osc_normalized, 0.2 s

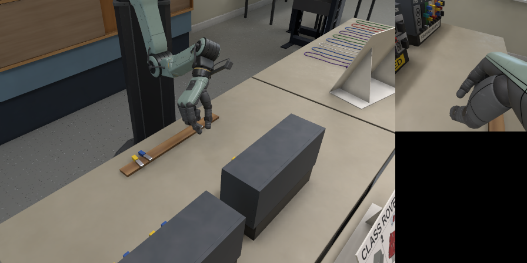R 615 201 111, 34 24 -91, 59 -81 1, 8, tips 20 37 149, 21 76 150, 8 52 90, -14 49 80. Base. Camera 1484 90 754, -79 9 -60, 11 99 0

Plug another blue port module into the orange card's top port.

[-0.262, -0.055, -0.078, 0.001, -0.004, 0.011, 0.86, 0.000, 0.000, 0.000, 0.000, 0.000, 0.000, 0.000, 0.000, 0.000, 0.000, 0.000, 0.000, 0.000, 0.000, 0.000]
